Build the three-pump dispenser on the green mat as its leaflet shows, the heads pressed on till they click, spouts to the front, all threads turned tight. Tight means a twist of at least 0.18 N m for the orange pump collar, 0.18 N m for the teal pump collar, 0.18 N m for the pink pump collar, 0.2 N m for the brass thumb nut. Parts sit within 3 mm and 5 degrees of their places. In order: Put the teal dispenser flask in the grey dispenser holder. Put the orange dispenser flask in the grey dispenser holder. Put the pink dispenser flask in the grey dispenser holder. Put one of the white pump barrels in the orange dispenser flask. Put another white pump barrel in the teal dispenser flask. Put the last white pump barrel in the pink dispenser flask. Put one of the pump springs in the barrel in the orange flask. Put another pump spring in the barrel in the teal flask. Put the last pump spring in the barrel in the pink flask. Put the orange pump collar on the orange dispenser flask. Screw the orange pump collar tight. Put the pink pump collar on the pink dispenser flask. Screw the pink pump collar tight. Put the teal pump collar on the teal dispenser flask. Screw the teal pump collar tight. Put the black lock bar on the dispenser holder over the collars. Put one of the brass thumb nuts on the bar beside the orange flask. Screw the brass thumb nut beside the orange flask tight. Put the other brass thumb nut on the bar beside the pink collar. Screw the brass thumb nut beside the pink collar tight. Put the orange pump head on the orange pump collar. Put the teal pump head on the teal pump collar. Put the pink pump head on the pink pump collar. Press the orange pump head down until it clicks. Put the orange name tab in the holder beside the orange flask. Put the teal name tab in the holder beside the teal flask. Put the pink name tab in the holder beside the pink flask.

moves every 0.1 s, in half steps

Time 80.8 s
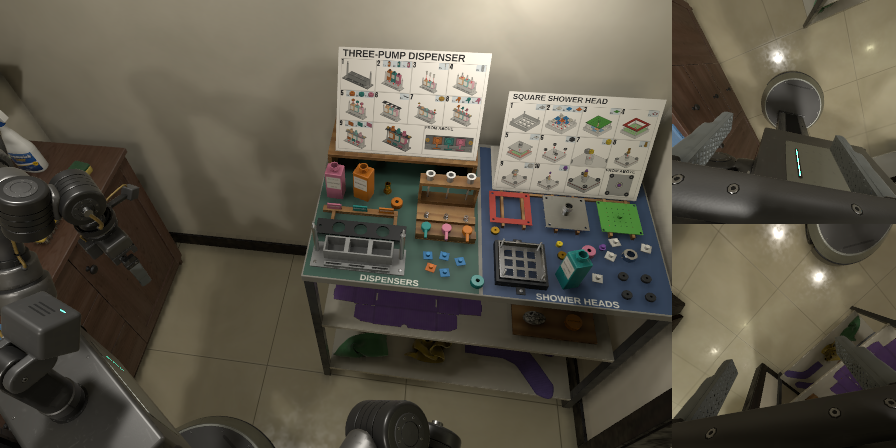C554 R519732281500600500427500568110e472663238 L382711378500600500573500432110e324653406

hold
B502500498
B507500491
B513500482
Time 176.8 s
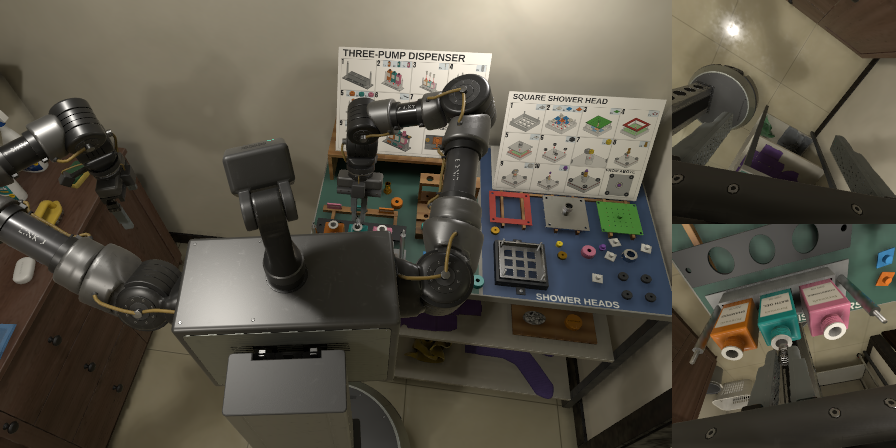C554 R499763441493593463599501484012e557673444 L363728430500600500483500599110e324654383

R500500500
hold
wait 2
R500504500
R502506501
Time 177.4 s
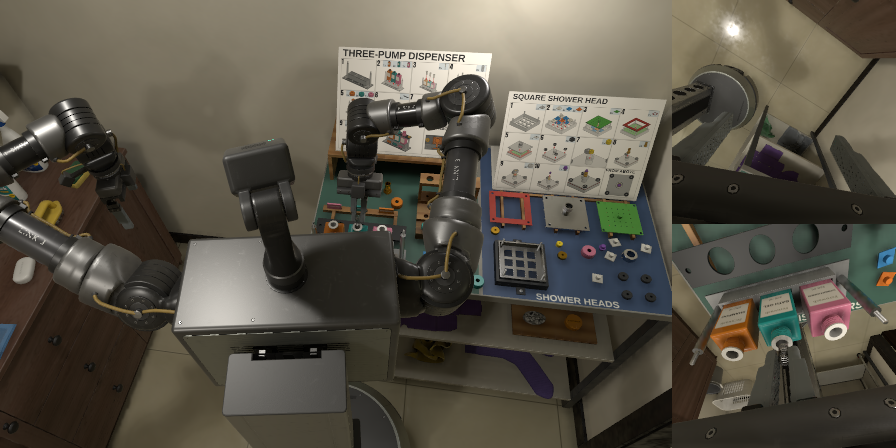C554 R499763441493593463599501484012e557674444 L363728430500600500483500599110e324654383

hold
R502502504
hold
R500502503
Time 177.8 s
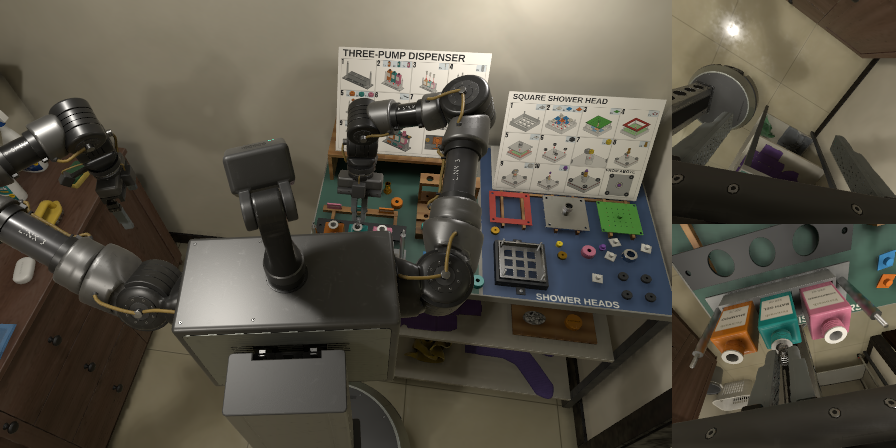C554 R499764441493593463599501484012e557674444 L363728430500600500483500599110e324654383

R501502506
hold
hold
R501502498503500500500
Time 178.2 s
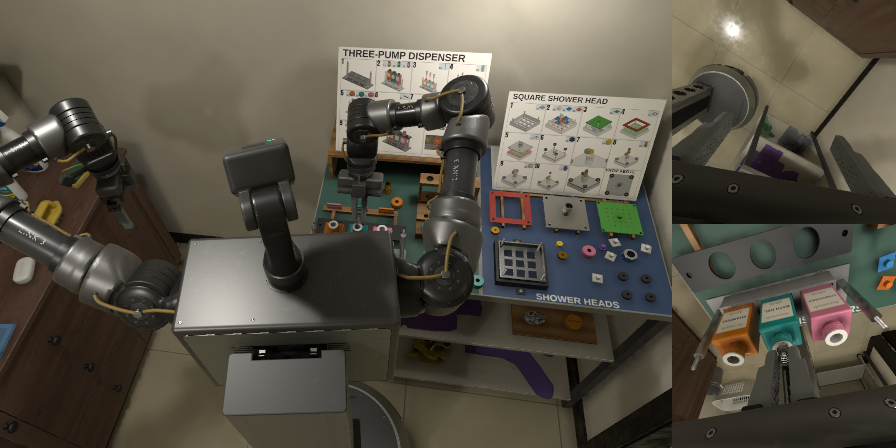C554 R499764442493593463599501484012e557674445 L363728430500600500483500599110e324654383

R501504496514500498500e498486496
R499502494526500495500
R499502492534500495500
R498502493534500495500
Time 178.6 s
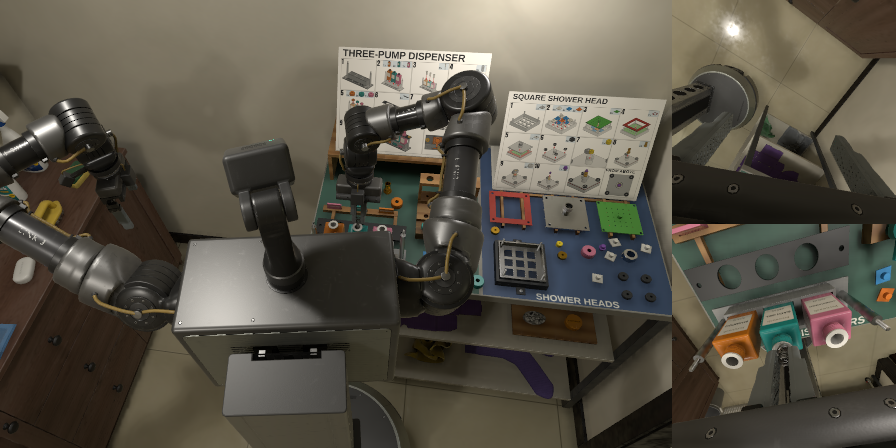C554 R499765441496598482599501484012e557671443 L363728430500600500483500599110e324654383

R500504493534500495500
R499504494531500496500
R499504494518500496500
R500504497
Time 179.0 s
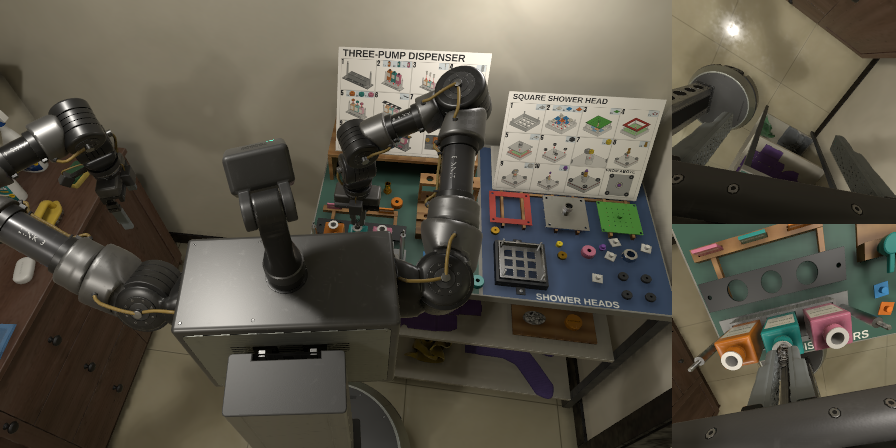C554 R499765440500600500599500484012e553668443 L363728430500600500483500599110e324654383

hold
R502504501500500500500
hold
hold
